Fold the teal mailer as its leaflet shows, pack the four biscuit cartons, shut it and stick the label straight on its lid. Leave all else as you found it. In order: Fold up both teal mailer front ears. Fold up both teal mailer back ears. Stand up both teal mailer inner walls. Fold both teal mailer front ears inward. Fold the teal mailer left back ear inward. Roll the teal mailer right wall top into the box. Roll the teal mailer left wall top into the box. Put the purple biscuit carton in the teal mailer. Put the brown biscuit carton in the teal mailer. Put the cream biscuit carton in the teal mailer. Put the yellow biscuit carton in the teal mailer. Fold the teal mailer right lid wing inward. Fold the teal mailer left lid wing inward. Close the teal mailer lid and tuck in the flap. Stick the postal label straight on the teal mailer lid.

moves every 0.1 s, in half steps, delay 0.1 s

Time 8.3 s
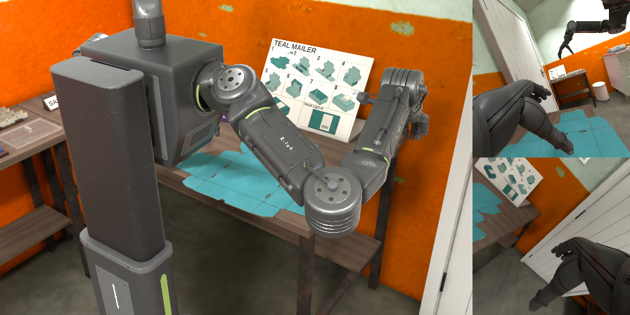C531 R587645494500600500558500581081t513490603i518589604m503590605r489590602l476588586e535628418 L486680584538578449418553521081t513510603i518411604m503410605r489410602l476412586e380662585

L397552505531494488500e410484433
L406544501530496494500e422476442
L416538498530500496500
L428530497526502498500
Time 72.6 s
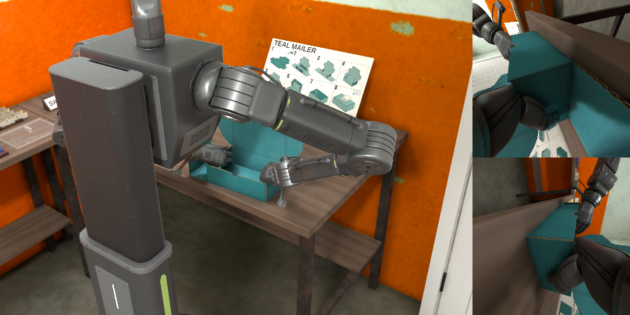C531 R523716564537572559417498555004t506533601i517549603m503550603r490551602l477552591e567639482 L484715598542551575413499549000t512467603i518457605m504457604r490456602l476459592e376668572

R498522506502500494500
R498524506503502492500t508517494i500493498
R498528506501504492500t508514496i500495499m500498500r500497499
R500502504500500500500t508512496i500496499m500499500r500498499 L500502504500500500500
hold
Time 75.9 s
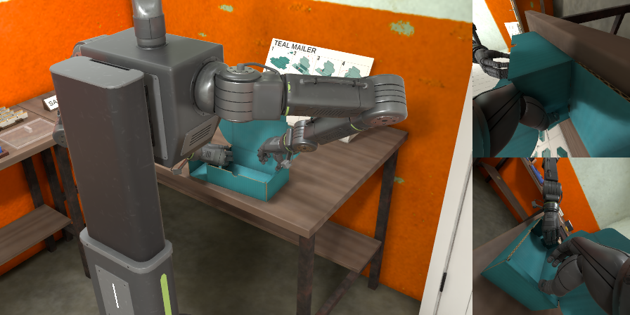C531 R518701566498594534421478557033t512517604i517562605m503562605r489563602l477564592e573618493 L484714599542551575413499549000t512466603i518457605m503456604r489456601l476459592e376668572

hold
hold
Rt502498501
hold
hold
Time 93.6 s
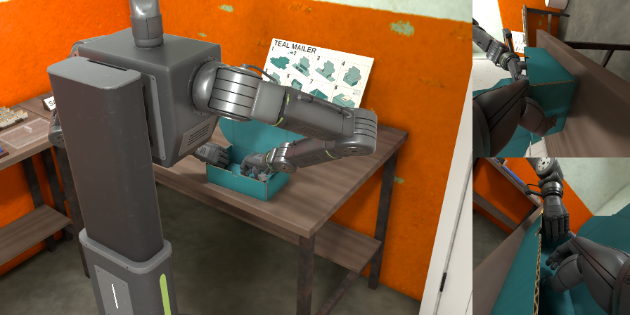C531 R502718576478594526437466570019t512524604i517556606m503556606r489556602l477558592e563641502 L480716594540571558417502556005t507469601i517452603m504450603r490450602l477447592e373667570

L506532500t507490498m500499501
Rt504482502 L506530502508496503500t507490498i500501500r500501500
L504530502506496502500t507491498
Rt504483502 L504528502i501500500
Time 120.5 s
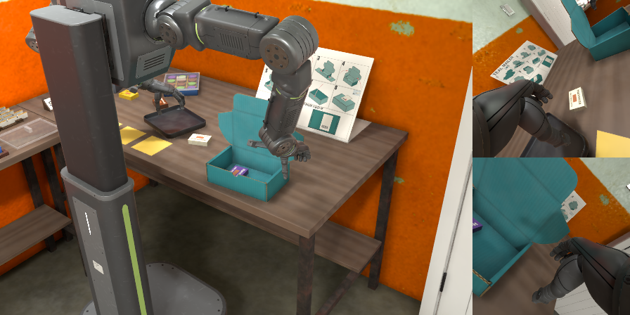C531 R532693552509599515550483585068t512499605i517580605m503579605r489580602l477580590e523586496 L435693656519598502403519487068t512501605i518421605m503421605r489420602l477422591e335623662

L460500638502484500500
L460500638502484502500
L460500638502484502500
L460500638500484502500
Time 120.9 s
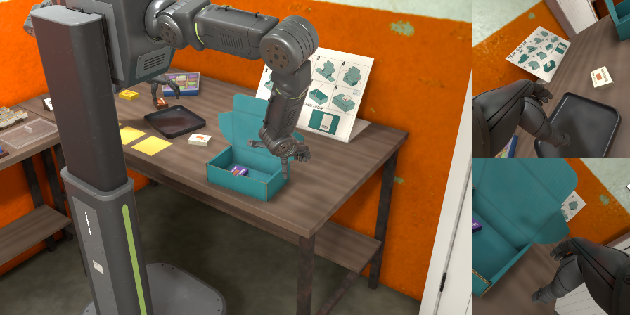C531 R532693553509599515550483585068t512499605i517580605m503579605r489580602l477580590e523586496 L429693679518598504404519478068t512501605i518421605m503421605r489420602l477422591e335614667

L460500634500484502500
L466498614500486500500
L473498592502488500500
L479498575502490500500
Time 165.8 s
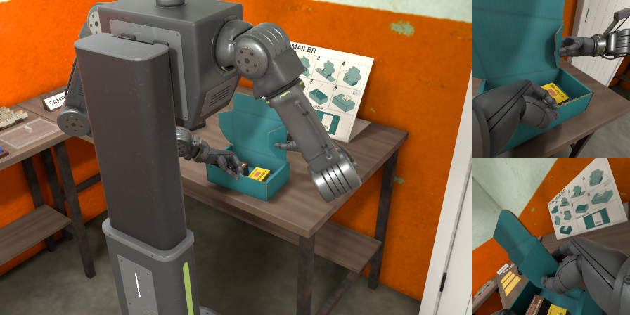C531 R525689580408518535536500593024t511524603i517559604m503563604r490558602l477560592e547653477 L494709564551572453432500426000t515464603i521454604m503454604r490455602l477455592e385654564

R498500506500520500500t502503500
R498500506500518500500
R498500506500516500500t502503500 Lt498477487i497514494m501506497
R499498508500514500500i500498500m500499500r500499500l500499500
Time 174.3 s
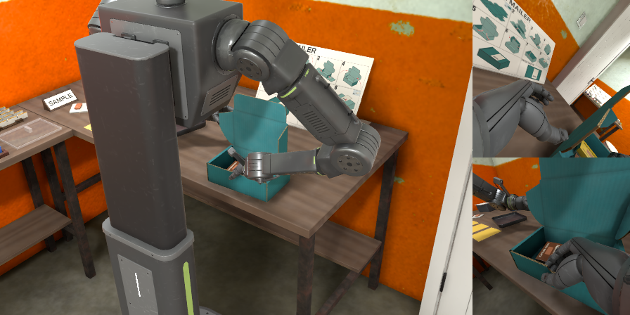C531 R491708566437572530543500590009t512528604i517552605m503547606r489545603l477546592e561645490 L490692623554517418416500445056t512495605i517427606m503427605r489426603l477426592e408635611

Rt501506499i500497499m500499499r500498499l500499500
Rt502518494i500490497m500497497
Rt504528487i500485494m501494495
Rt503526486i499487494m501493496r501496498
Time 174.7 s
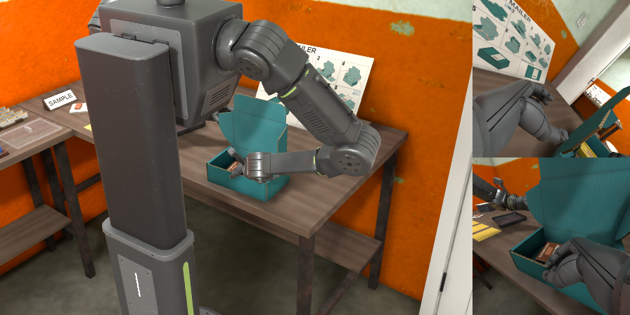C531 R490708566437572530543500590000t513535603i518546604m503545604r489544602l477545592e561645490 L490692623554517418416500445056t512495605i517427606m503427605r489426603l477426592e408635611

Rt503524487i499488495m500491496r501495498
hold
Ri500488495l500499500
hold
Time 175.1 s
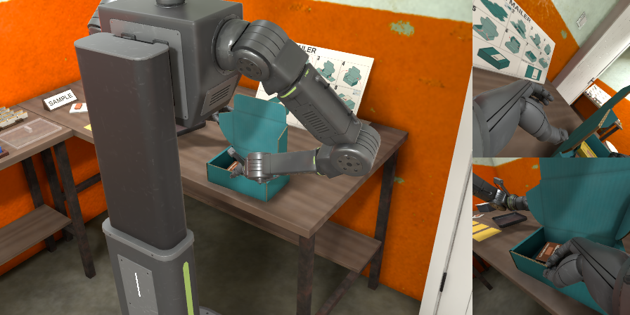C531 R490708566437572530543500590000t513535603i518546604m502544604r490543602l477544592e561645490 L490692623554517418416500445056t512495605i517427606m503427605r489426603l477426592e408635611

R500500498r501495498 L498500496
R500506498 L493500479500504500500
R500512498 L485498461500508500500
L480498442500514500500
L477498432500518500500
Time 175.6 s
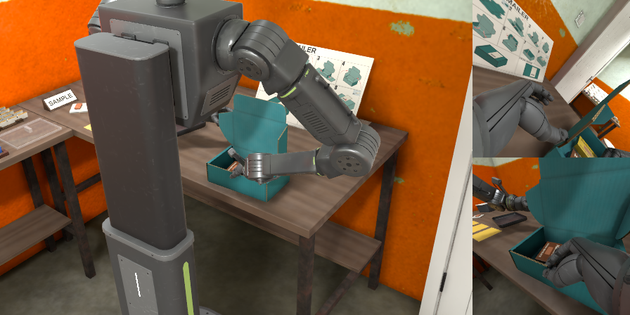C531 R491709566437572530543500590000t514535603i518545604m502544604r490542602l477544592e560645490 L488692618551517416415500448055t512494605i517427606m503427605r489426603l477426592e406635610

L485496429500524500500
L495490427500526500500t501500500i500499500l500499500
L515482433500522500500t501501500i500501500m500501500
R500508498 L530478444t501499500i500502500m500503500r501502500l500501500
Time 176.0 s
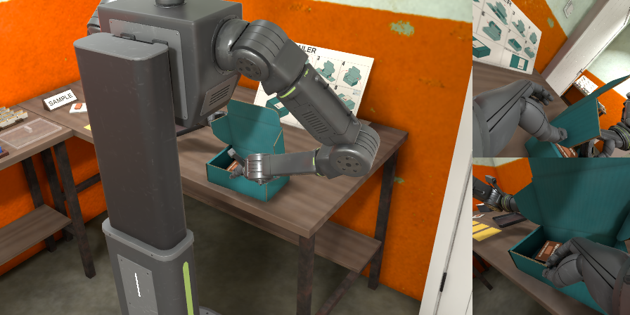C531 R490709566437572530543500590000t515535603i518545604m502544604r490542602l477544592e560645490 L486691607540517410408500460054t512493604i517426606m503427605r489426603l477425592e403634611

Rt500524487r500496498 L535476462500500500500t501496500i500501500m500501500r501503500l500502500
L528476478500488500500t502487499i500505500m500503500r500505500l500504500
L519478487500480500500t503477497i500510499m500506499l499503500
L513480491500478500500t504476496i500512499m500508499r500505500l499504500
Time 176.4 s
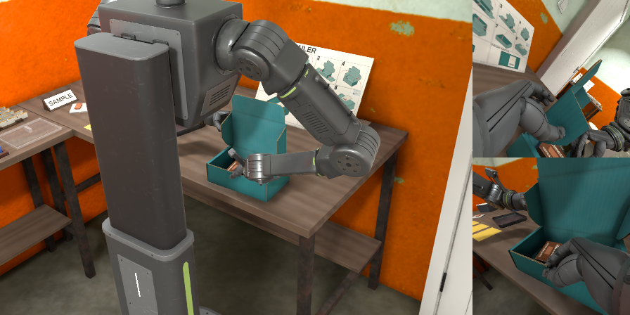C531 R491709566437572530543500590000t514535603i518545604m502544604r490542602l477544592e560645490 L491688603542517411410500457039t510483604i517432605m503431605r489431603l477430592e401633611

L509484493500478500500t503489498i500505499m500504499
L506484494500478500500t501496499i500507499m500505500r500507500l500507500
L506486496500478500500t500502501i500504500r500507499l500507500
L506486496500480500500t501500501
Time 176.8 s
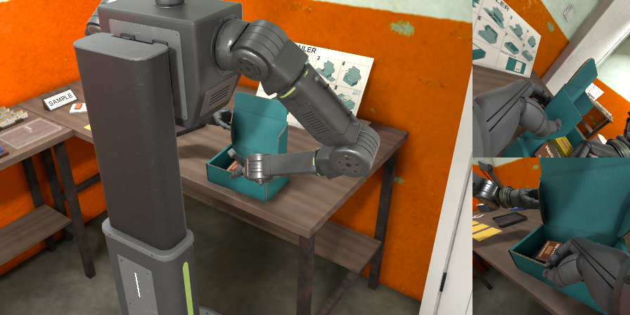C531 R490709566437572530543500590000t514535603i518545604m502544604r489542602l477544592e560645490 L493685602553517417416500446027t510478603i517438605m503438604r490438602l477437592e396632609

L506488494500480500500t503497500i501502500m500502500r500504500l500504500
L506488494500480498500t504494499m500502500r500503500l500503500
L506490494500480498500r500503500
L504490496500480500500i500502500l500502500
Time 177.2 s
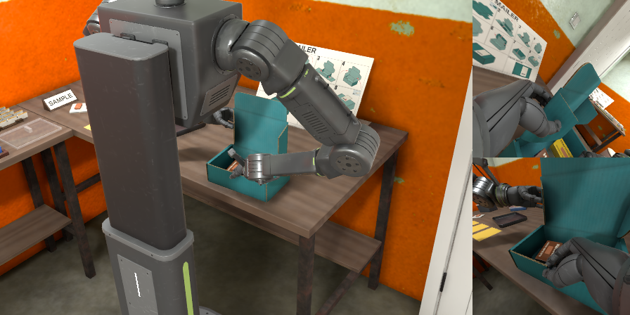C531 R491709566437572530543500590000t514535603i518545604m502544604r489542602l477544592e560645490 L494684602562517423422500437025t510477603i518439605m503440604r490442602l477441592e392633606

Rt499524487 L506490498500480500500m500501500
L506492498500480500500i500502500
L506494498500482500500t503496500m500501500r500501500
L506494498500482500500i500502500l500501500
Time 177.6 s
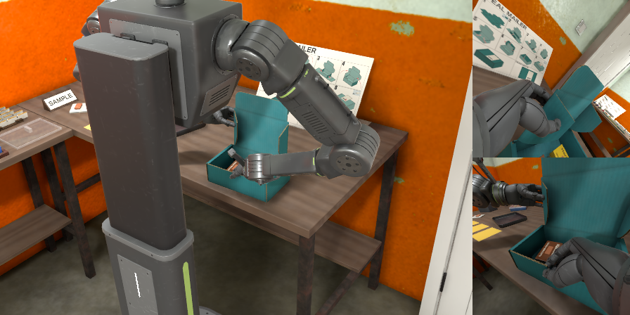C531 R491709566437572530543500590000t514535603i518545604m502544604r489542602l477544592e560645490 L495682602570517431430500429023t510476603i518440605m504441604r490443602l477442592e389635602

L508496499500484500500t503496500m500501500r500502500
L508496501500484500500t503496499i500502499m500502500l500502500
L508498501500486500500t503495499i500503499r500502500
L508498503500488500500i500502500
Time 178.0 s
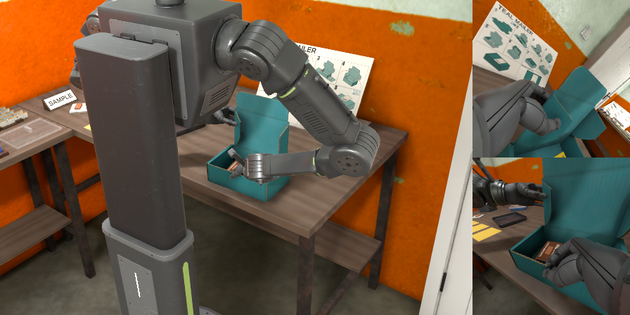C531 R491709566437572530543500590000t514535603i518545604m502544604r489542602l477544592e560645490 L496682603576518437436500423019t511474603i518442604m504443604r489445602l477444592e387637599

hold
Lr500501500l500501500
Li500502500m500501500
Rt498523487i499488494m502492496 Lr500501500
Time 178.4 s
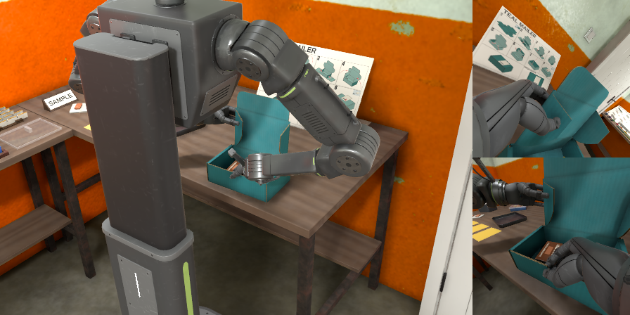C531 R491709566437572530543500590000t514535603i518545604m502544604r489542602l477544592e560645490 L497682603578518440439500421018t511474603i518443605m504443604r489446602l477445592e386638597

Lt502495499m500501500l500501500
Lt502493499i500503499m500502500r500501500
Lt503492498i500504499
Ri497487494m501493497 Lt503491498i500504499m500502500r500502500l500501500
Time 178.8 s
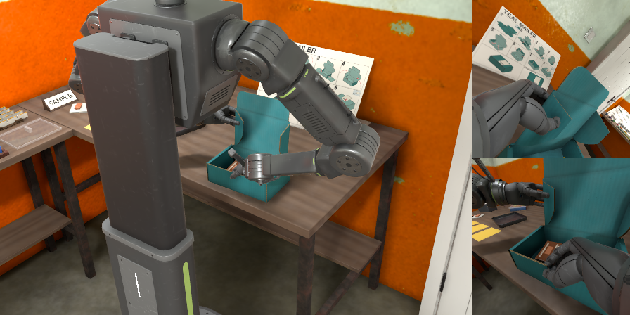C531 R491709566437572530543500590000t514535603i519545604m503544604r489542601l477544592e560645490 L497682603578517440439500421015t511472603i518444605m504445605r489447602l477445592e386638597

L502500500498500502500t503490497i500505499m500503499
L506502504492500505500t502490497i500506499r500502500l500501500
L509506511483500511500t502490497i500506499m500503499r500502500l500502500
Rt498523488i502488495m500493497 L513508517477500514500t501490497i500506499m500503500r500502500
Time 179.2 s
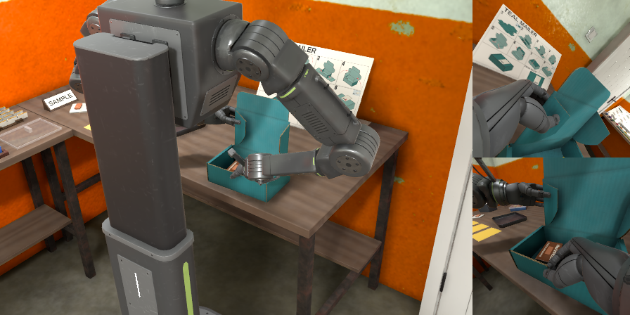C531 R491709567437572530543500590000t513535602i515545604m504544604r489542602l477544592e560645490 L497682604577517439439495421008t512468602i518447604m504447604r489448602l477447592e387638599

R498506496t498512495i501494498m500496499r500498499 L513508519477500516500t502489496i500506498
R498498496t500499500i499500500m500499500r500499500 L511508517481500515500t501489496i500506499m500503500r500502500l500502500
R498496496i498500500m500501500r500501500l500501500 L505506512487500511500t501488495i499506498m500503499r500502500
R498496498t500499500i499501500m500501500r500502500l500502500 Lt501487495i499507498m500504499l500502500
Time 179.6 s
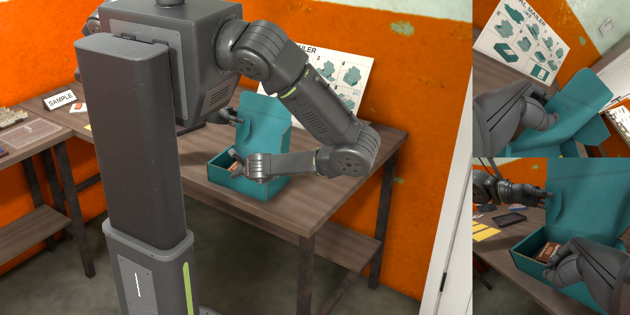C531 R491709566437572530543500590000t514533603i515547604m504545605r489543602l477544592e560645490 L499683607576516437440481423003t513465602i518450604m504450604r489450602l477449592e390635604

R498484498i500500499m500500499r500500499l500501500 L500504502t500485494i499508498m500504499r500502500
R498460498i500500499m500500499r500501500l500501500 Lt500484493m500504499r501504498l500502500
R502442498502494496500t499495500i499505500m501506500r500504500l501505500 L498504500500498502500t500482492i500510497m500505498r501505498
R508438499503486490500t499490501i500511501m500512500r499514501l500511500 Lt500481491i500511496m500507497l500502500
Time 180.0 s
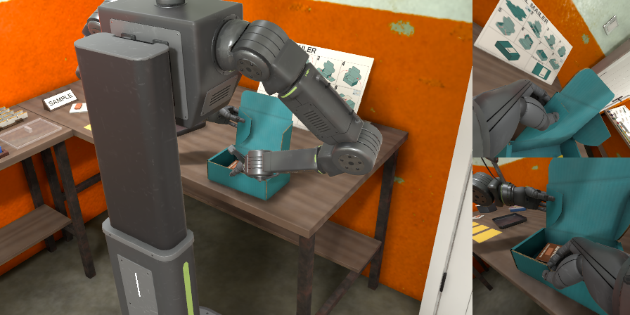C531 R491704566438572530543500590004t514532603i515550604m504548605r489546602l477547592e563643490 L500684607576516437440480423002t513465603i518451605m503450604r490451602l477451592e391634604

R516446503507476482500t499492501m500509500r500510500l500508500 Lt500480490
R520460505508468478500t500492501i502507501m500507500r501508500l500508500 Lt500478489i499512495l500502499
R522468508510462475500t500494501i502504500m500503500r501505500l500507500 L498502498t501477488m501507497l501503499
R522474506512460475500t500495500i502501500m500502500l500507500 Lt501476488i498513495m501508497
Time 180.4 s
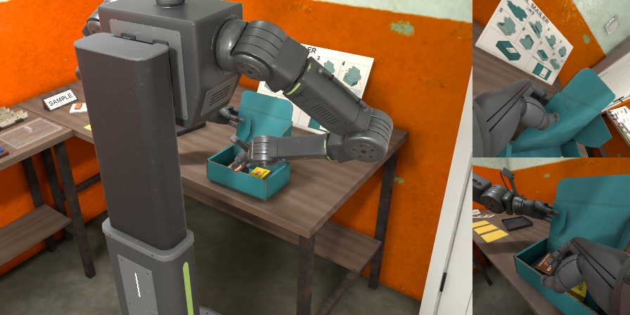C531 R494697567442578523528492596025t513522604i516560605m504559605r490558602l477558592e569636494 L500684607576516437440479422001t512465603i519451604m503451604r490451602l477452592e391634604

R522474506512460473500t500496500i501501500m500503500r500504500l499506500 Lt501475487l501502500
R520474503512460475500t500497500i501501500
R520474503514460475500t500497500i501502500m500503500r500503500l500503500
R518474503514460475500
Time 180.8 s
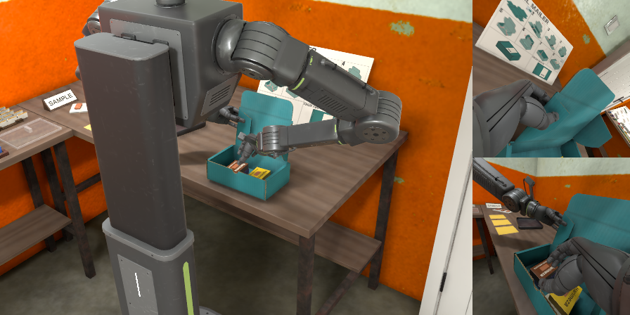C531 R497693567449585517504483598031t513518604i518561605m504562605r489562602l477564592e575627499 L500684607576516437440480422001t512465603i517451605m504451605r490451602l477452592e391634604

R518474503516460475500t500497500i500502500m500502500r500503500l500502500
R516474503516460475500i500502500r500502500e523440542
R514474503516460475500t500497500i500503500m500502500r500502500l500502500 Lt500475487m500508496r500505498l501502499
R512474501516460475500
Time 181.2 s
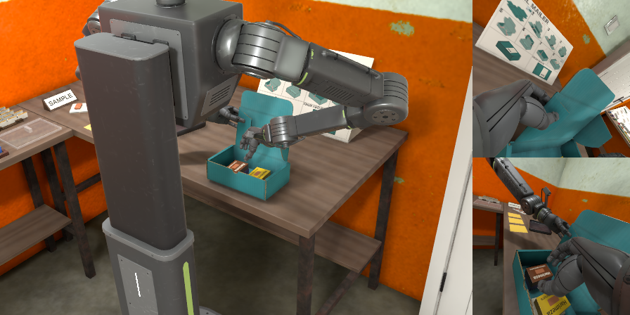C531 R500689568458590514479475595037t513515604i518564605m504564605r489564602l477566592e579618505 L500684607576516437440480422001t512465603i517451605m504451605r490451602l477452592e390634604

R512474499516460475500t500497500i500502500m500503500r500503500l500502500
R512474499518460477500r500502500
R510474497518460477500t500497500i500502500m500502500r500503500l500503500
R510476497520460479500
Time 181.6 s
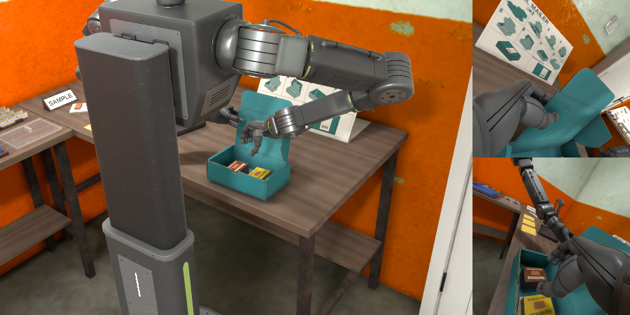C531 R503685568468593515455471584042t512512604i518566605m504567605r489567602l477569592e581610509 L500684607576516437440480422001t512465603i517451605m504451605r489451602l477452592e391634604

R508476495520460479500t500497500i500503500m500502500r500503500l500503500 Lt499476487m500509496l502502499
R508474497522460479500
R506468498523460482500t500496500i500504500m500504500r500504500l500503500
R506462502525460484500 Ll501501500
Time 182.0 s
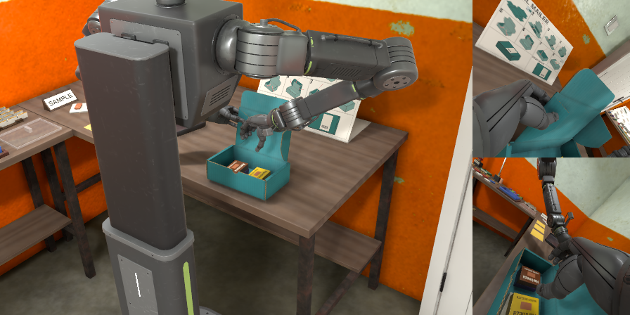C531 R505680568475595520434468568048t512509604i518569605m504569605r489570602l477573592e582603512 L500683607576516437440480422001t511465603i517451605m503451605r489451602l478452592e390634604

R501448518527466492500t500496500i500504500m500505500r500504500l500503499
R493430540530474504500t500495500i500506500m500506500r500505500l500504499
R486414561531484516500i500504500m500504500
R483404577530492524500t500492500i500507500m500507500r500507500l500506498
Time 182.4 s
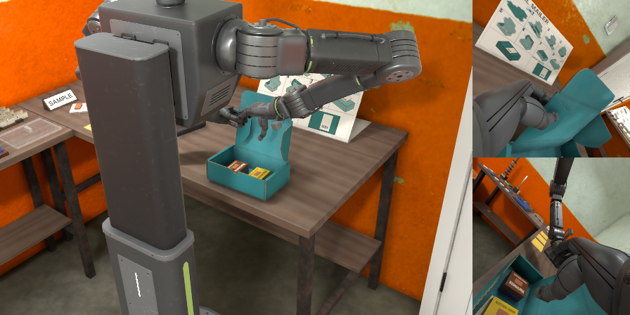C531 R504670574471591530424459550059t512504604i518576605m504576605r489576602l477576591e583601509 L500683607576516437440480422001t511465603i517451605m503451605r489451602l477452592e390634604

R482398583530496530500t500497500i500503500m500503500r500503500l499504499
R482394587530498532500t500493500i500507500m500507500r500507500l499507497
R486398591528500532500t500497500i500503500m500503500r500503500l499504498e474584496
R491408600526500530500t501493500i500507500m500507500r500507500l500506497e467582518 Lt498476487m501509495l501502499
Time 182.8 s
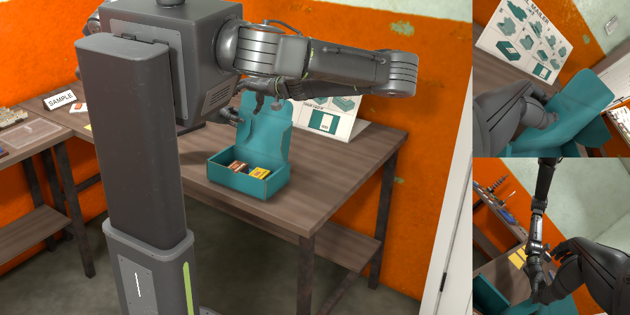C531 R500653588457579543430440540073t512497604i518583605m504582605r489583602l476582589e581611506 L500683607576516437441480422001t511465603i517451605m503451605r489451602l477452592e390634604

R498432612520502524500t501493499i500507499m500507500r500506500l500505497e457580541
R507462623m500506500r500506500
R512494617l500502499
R509520599502502504500
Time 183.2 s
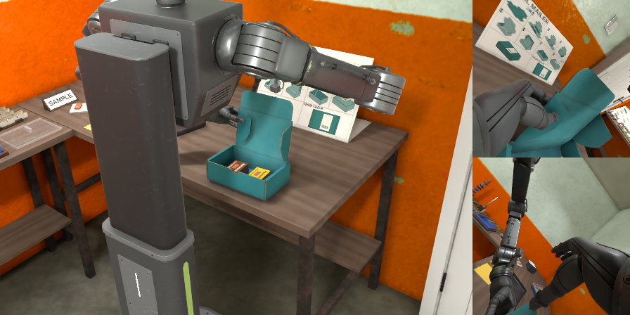C531 R501645607449571549437431534081t513490603i518590604m504589605r489590602l477586587e574622515 L500683607576516437441480422001t511465603i517451605m504451604r489451602l477452592e390634604

R501538566
R494548534
R491544509
R494530500
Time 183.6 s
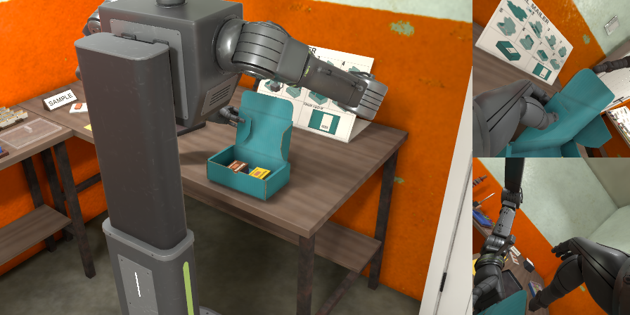C531 R501652615449570550438430534081t513490603i518590604m504589605r489590602l476588586e568628520 L500683607576516437440480422001t511465603i517451605m504451604r489451602l477452592e390634604

hold
R498504498
hold
Lt497476487i500512495m500510495r501505498l501501500
hold
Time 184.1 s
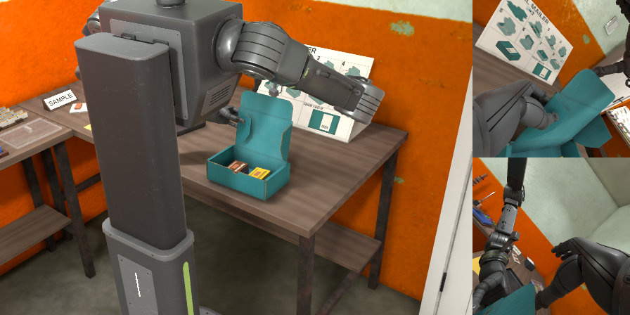C531 R500653615449570550438430534081t512490603i518590604m504589605r489590602l476588586e567629520 L500683607576516437440480422001t511465603i517451605m504451604r489451602l477452592e390634604

R495498492502502500500
R486496475506504496500
R473496454513504493500t502499500e516496471
R460500437521504485500
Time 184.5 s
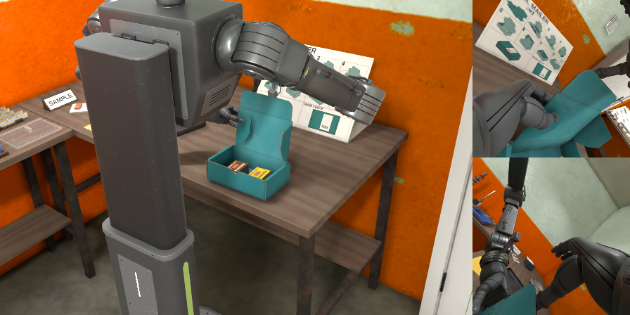C531 R499653613451569553437430533081t510490603i518590604m504589605r489590602l476588586e569629518 L500683607576516437440479422001t511466603i517452604m504452604r490452602l477452592e390634604

R453510430527502480500 Li500510496l501502499
R449526428534502476500t505498499
R453540434536500474500t507498499 Li500506497m500508495
R458554445536500474500t509497499 Lt498473486i500506498l501502499
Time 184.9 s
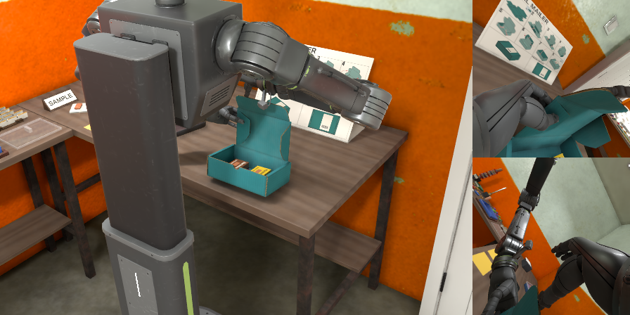C531 R491655602460565565428434522081t508492603i518590604m504589605r489590602l476588586e570631511 L499683607576516437440480422001t510467604i518454604m504453604r490451602l478451592e390634604

R463560459530498478500t510496499 L500504500500502500500t498483493i500503499m500505498r500503499l500501500
R468562476519496483500 L498502498500506500500t500497499i500501500m500501500r500501500l500501500
R475552490511494489500t511497499 L496498498500510498500t500501500i499500500m500499500r500499500l500499500
R484534499t511498500 L496496496500512498500t500501500i500499500m500499500r500498500l500498500
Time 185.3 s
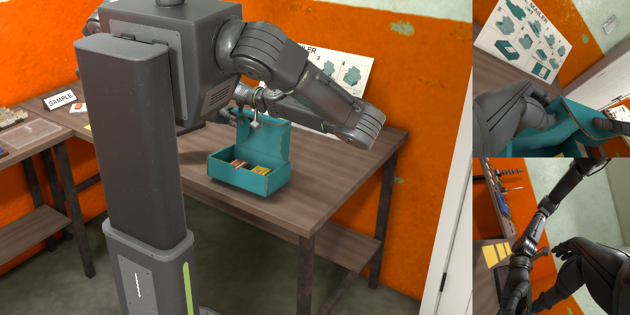C531 R486664597466559573421440512081t511488602i518590604m504589605r489590602l476588586e564640506 L499683607575515435438480424004t511469604i518453604m504452604r490451603l477451592e391633605

Rt508500500 L496494496500514498500t499499500i500500499m500500499r500499500l500499500
Rt507501500 L496492494500516498500t499499500i500499500m500499500r500499500l500499500
Rt505502500 L496492496500518496500t499502499i500496500m500496500r500496500l500496500
R498502498t501502500 L496494496500522496500t501508499i500490501m500492501r500493500l500493500
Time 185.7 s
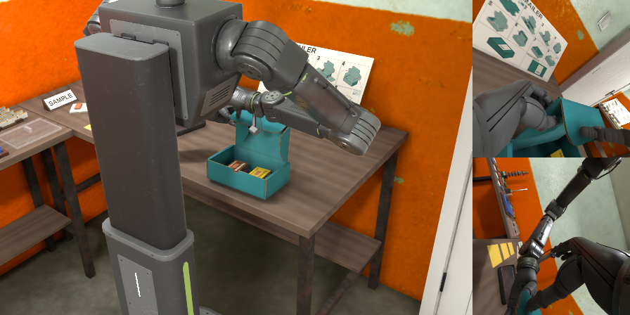C531 R485666598466559573420441511081t517489602i518590604m504589605r489590602l476588586e563641506 L498682606569514429432481430009t509472605i518451604m504450604r490449602l478448592e393631609

L494496498498522496500t502505499i500494501m500496501r500496500l500495500
Rt498502500 L494496500498524496500t504509500i500491501m500492501r500493500l500493500
Rt500501500 L494498500496526496500t504506500i500495501m500495501r500496500l499495500
L494498502496526496500t504509500i500493500m500493500r500493500l499492500
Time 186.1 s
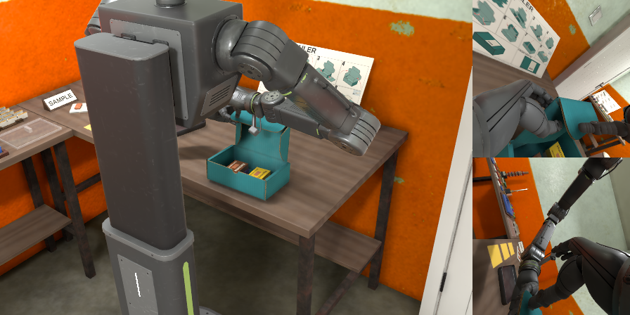C531 R485666598466559573420441511081t514491602i518590604m504589605r489590602l476588586e563642505 L497682606560512421423482439028t512482604i518441605m504441605r490441603l477440592e397628612

L496500502496528496500i500497500m500497500r500497500l500496500
Rt500499500 L496500504498530496500t502508500i500495500m500494500r500494500l500494500
L496500506498532496500t500504500
Rt498499500 L495500508498534496500t499503501i500494500m500494500r500494500l500494500
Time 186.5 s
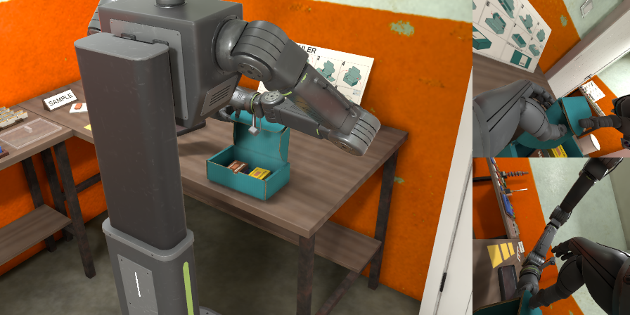C531 R485666597466559573420441511081t514492603i518590604m504589605r489590602l476588586e563642505 L496682606546509412413483453042t514490604i518435606m504435605r490435603l477433592e403627615

Rt502499499 L495500508496534496500t498500501
Rt502498499 L496500506496536496500t499503500i500494500m500494500r500494500l500497500
L494504504500532494500t499502500m500496500r500496500l500497500
L492516501511520493500t500503500i500496500m500496500r500496499
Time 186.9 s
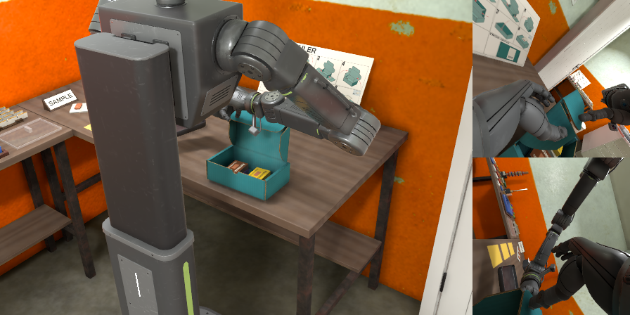C531 R485666597466559573420441511081t515492602i518590604m504589605r489590602l476588586e563642505 L495682608528506404405485471051t513493604i518429606m504429605r489428603l477428592e412628617

Rt499499500 L490532495523508490500t500502500
Rt498499499 L489546491533496488500l500498499
Rt502499500 L491552485535492490500t500501500r500499500
Rt502499500 L493546487531490492500
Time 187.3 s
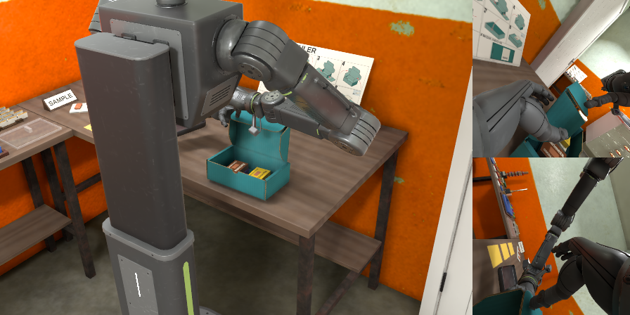C531 R485666597466559573420441511081t513491602i518590604m504589605r489590602l476588586e563642505 L493689607527519406404495471055t513494605i518427606m504427605r489426602l477425591e413630615

Rt499500500 L495536488522492496500l500501501
Rt502501500 L496520494
Ll500501500
Ll500499500
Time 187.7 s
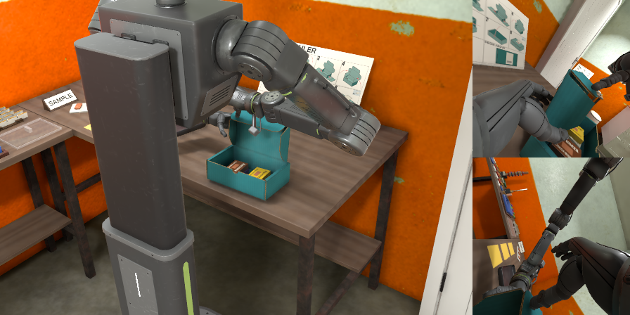C531 R485666597466559573420441511081t514493603i518590604m504589605r489590602l476588586e563642505 L493694606531527409405500468055t513495605i518427606m504427605r489426602l477426592e411632614

Rt501500500 L498500498502500500500
Rt499500500
Rt498500500
R498500500t502500500
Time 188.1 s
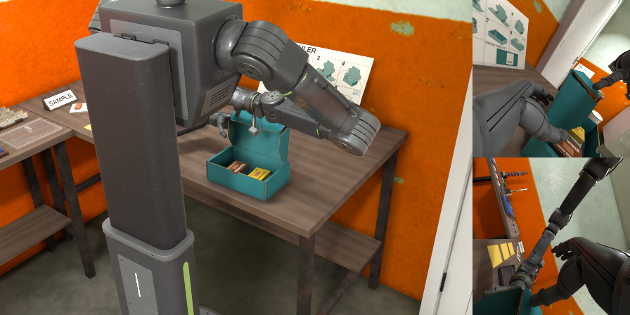C531 R485666597466559573420441511081t514494603i518590604m504589605r489590602l476588586e563642505 L492694606531528409405500468055t513495605i518427606m504427605r489426602l477424592e411632614

R491504491502500500500t501500500 L493496487500500498500
R481508481504500498500 L484496477502502498500
R474514468506500496500t502499500 L478498470507504492500
R471520462506500494500 L478502470515506487500
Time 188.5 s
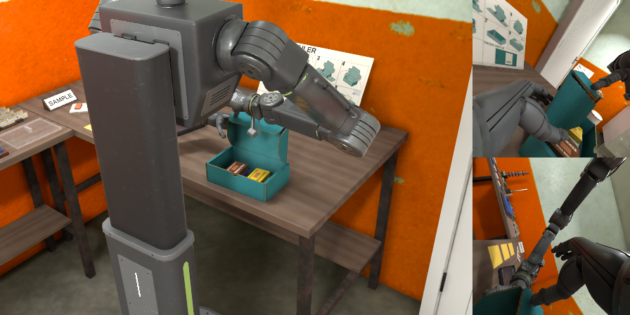C531 R483667595467559574419442510081t514495603i518590604m504589605r489590602l476588586e562642504 L491694603531529409405501469055t513495605i518427606m504427605r489426602l477424592e408632614

R469524458508500495500t501499500 L480506476520508479500
R467528458508500495500 L483510479526508476500
R469532458508500495500t498498499e472528464 L485512481528510474500
R469534460508500495500t502498499e469530462 L487514483532512474500
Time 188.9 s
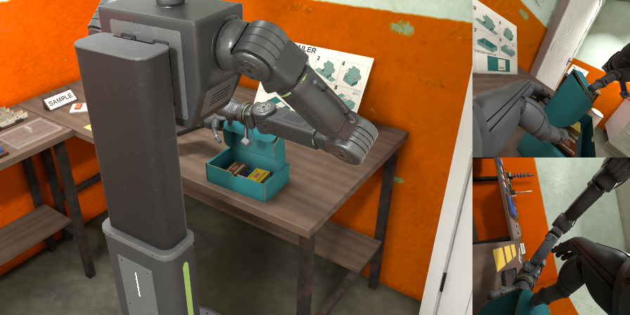C531 R479672589469556577417444508081t513495603i518590604m504589605r489590602l476588586e560645499 L488695600531536412405517474056t513495605i518425605m504427605r489426602l477424592e405633612

R471536462508500495500t502498499 L489514485534516474500i499502500
R472538466508500495500t504498500 L491514487536518476500i499503500
R476540468508500495500t502498500 L493514489536520478500i499504500
R478542470506500494500t504498500 L493516489537520481500i499505500m499501500
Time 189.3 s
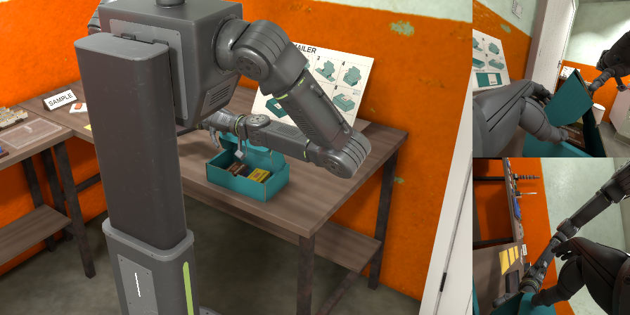C531 R474677583471554579416447505081t513495603i518590604m504589605r489590602l476588586e554651492 L486698598529549418407534487057t513495605i518424605m504426605r489426602l477424592e405634611

R482542475506500496500t503498499 L493514491537518483500
R483540479506500496500t500498499 L493514491537516485500i499505500
R487534485506500496500t497498499 L494512494533514488500i499505500
R491528489t501498500 L494508496527510490500
